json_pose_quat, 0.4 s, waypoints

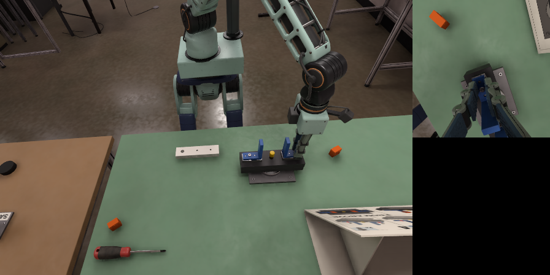R 500 290 104, 0 0 -100, 100 -9 0, 15. Base. Camera 925 68 705, -63 -8 -77, 0 99 -10
{"arm": {"position": [0.500, 0.290, 0.104], "rotation": [0.001, -0.738, -0.674, -0.001], "gripper": 0.015}, "base": [0.000, 0.000, 0.000]}

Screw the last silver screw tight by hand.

{"arm": {"position": [0.495, 0.288, 0.101], "rotation": [0.000, -0.384, -0.923, -0.003], "gripper": 0.000}}
